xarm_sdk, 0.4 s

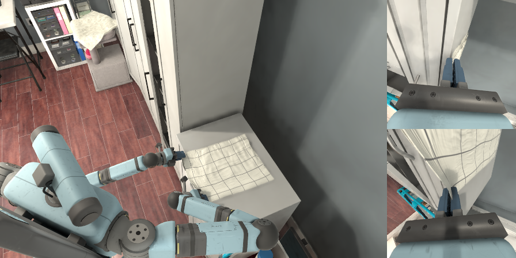R 395 -378 895, 56 -54 -63, 45 -44 78, 3. L 579 -178 889, 68 -66 -31, 22 -21 95, 3. Camera -128 -565 2162, 55 25 -79, 40 -92 -1
right.set_servo_cartesian([394.8, -378.2, 894.8, 129.2, -0.2, 45.8])
right.set_gripper_position(29)
left.set_servo_cartesian([578.7, -178.4, 889.4, 108.1, 0.2, 45.8])
left.set_gripper_position(25)

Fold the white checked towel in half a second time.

right.set_servo_cartesian([398.6, -380.3, 904.3, 132.3, -0.2, 45.8])
right.set_gripper_position(0)
left.set_servo_cartesian([583.3, -180.6, 901.8, 109.6, 0.2, 45.8])
left.set_gripper_position(3)
